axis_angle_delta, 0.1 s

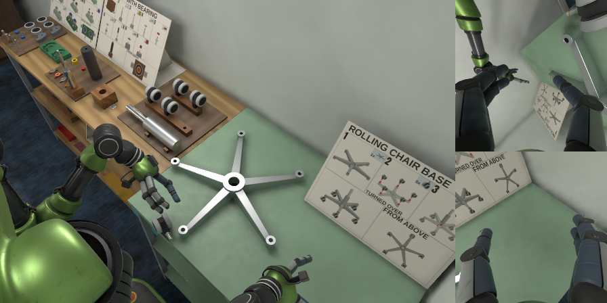R 450 -435 144, 64 -51 -57, -62 -79 0, 126, tips 0 -75 146, 12 74 147, -12 74 147. L 364 1 157, -8 -89 -45, 68 28 -68, 72, tips 0 45 146, 12 -44 146, -12 -43 147. Base. Camera 107 -479 1033, 45 43 -78, 68 -73 -1

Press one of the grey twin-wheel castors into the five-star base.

right rotation: -0.92 0.39 -0.03 0.1; index: 0.0 0.0 0.0; middle: 0.0 0.0 0.0
left position: -0.4 1.0 -0.7; rotation: 0.43 -0.64 -0.64 11.8; gripper: 7.2; thumb: 0.0 0.0 0.0; index: 0.0 0.0 0.1; middle: 0.0 -0.1 0.0
base: 0.0 0.0 0.0
